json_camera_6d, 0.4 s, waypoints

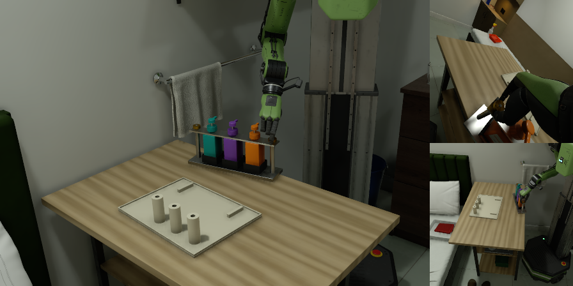R 185 -16 1549, -3 91 41, -20 40 -90, 13, tips 14 28 124, 14 69 126, 6 44 66, -10 41 58. Base. Camera 1505, -5 -92 -40
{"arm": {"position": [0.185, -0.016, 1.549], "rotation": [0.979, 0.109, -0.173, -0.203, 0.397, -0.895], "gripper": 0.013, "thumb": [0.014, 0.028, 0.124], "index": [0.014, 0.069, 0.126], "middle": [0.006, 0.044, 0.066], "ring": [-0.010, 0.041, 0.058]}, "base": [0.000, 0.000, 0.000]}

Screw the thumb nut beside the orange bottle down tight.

{"arm": {"position": [0.183, -0.017, 1.545], "rotation": [0.979, 0.107, -0.173, -0.201, 0.397, -0.895], "gripper": 0.000, "thumb": [0.017, 0.049, 0.117], "index": [0.018, 0.045, 0.118], "middle": [0.006, 0.045, 0.063], "ring": [-0.010, 0.042, 0.056]}, "base": [0.000, 0.000, 0.001]}
